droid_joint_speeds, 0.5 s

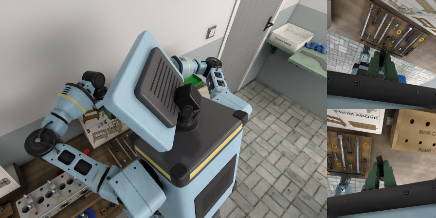R joints 105 48 -80 121 93 -98 54, 400 -200 195, 0 0 -100, 31 -95 0, 10. L joints 113 29 -82 97 114 -102 83, 416 99 260, -29 -7 -95, 19 -98 1, 10. Torso joints 474. Base. Camera -144 335 1002, 44 -48 -76, -68 -73 7

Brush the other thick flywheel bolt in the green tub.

[0.00, 0.01, 0.00, 0.00, 0.00, 0.00, -0.01, 1.00, 0.00, -0.01, 0.00, -0.01, 0.00, 0.00, 0.00, 1.00, 0.000, -0.005, 0.169, 0.055]
